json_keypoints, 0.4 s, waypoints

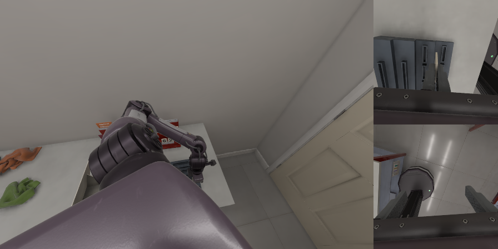R 398 -321 444, 0 0 -100, 0 -100 0, 110. L 286 267 107, 0 0 -100, -39 -92 0, 3. Base. Head 57 46. Camera 98 67 839, 37 58 -73, 84 -55 0
{"right": {"points": [398.7, -321.4, 563.5, 398.4, -256.1, 443.7, 398.5, -386.1, 443.4]}, "left": {"points": [286.0, 266.7, 227.0, 281.9, 256.2, 107.0, 290.9, 277.3, 107.0]}, "base": [0.0, 0.0, 0.000], "head": [0.994, 0.811]}

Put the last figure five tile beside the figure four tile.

{"right": {"points": [398.5, -320.2, 563.9, 398.4, -255.0, 444.0, 398.4, -385.0, 443.8]}, "left": {"points": [321.5, 413.3, 288.0, 317.3, 404.0, 168.0, 325.3, 422.3, 168.0]}, "base": [0.1, 0.1, 0.000], "head": [0.992, 0.811]}
